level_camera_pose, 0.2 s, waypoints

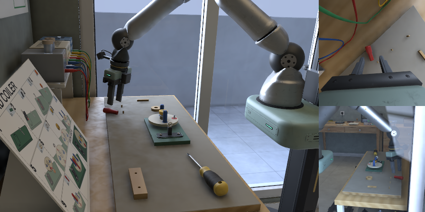R -153 355 1090, -14 99 6, 45 1 89, 44. Base. Camera 429, 1 32 95, 100 -3 0
R462589523486599506545501589044 B500500500

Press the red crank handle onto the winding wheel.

R459589523493600504557500582044
